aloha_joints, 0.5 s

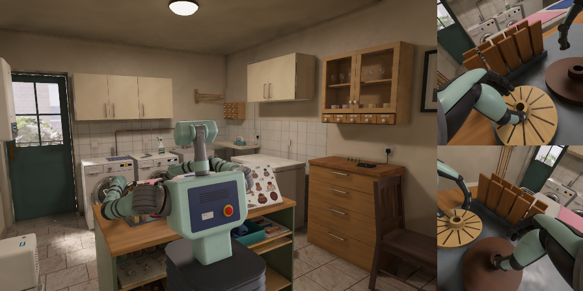R joints 103 30 -101 50 125 -36 40, 702 -2 960, -7 39 -92, 98 21 2, 44, tips 12 11 105, 18 67 106, 4 68 105. L joints 67 32 -25 60 76 -75 47, 704 148 934, -3 -40 -91, -100 7 0, 42, tips 12 -12 104, 18 -66 105, 3 -67 105. Torso joints 223. Base. Camera -913 517 1474, 84 -52 -12, -53 -85 -1
[1.167, 0.551, -0.439, 1.049, 1.331, -1.306, 0.818, 0.52, 0.012, -0.012, 0.104, 0.018, -0.066, 0.105, 0.003, -0.067, 0.105, 1.798, 0.515, -1.761, 0.874, 2.188, -0.629, 0.701, 0.54, 0.012, 0.011, 0.105, 0.018, 0.067, 0.106, 0.004, 0.068, 0.105, 0.223, 0.000, 0.000, 0.000]

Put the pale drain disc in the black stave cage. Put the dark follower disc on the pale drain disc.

[1.168, 0.551, -0.439, 1.048, 1.331, -1.306, 0.816, 0.52, 0.012, -0.012, 0.104, 0.017, -0.066, 0.105, 0.003, -0.067, 0.105, 1.789, 0.488, -1.798, 0.849, 2.226, -0.606, 0.698, 0.54, 0.013, 0.011, 0.105, 0.018, 0.067, 0.106, 0.004, 0.068, 0.105, 0.223, 0.000, 0.000, 0.000]
